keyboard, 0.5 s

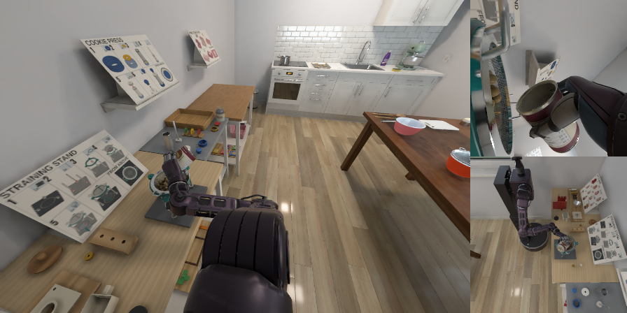R -239 438 472, 4 37 93, -66 -69 30, 69, tips 14 -1 105, 17 82 106, 3 79 105, -11 79 102, -23 77 91. Base. Head -77 40. Camera 1474, 0 65 76, 100 0 0

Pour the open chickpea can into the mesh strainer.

> d6 f1 w4 k6 j7 x15
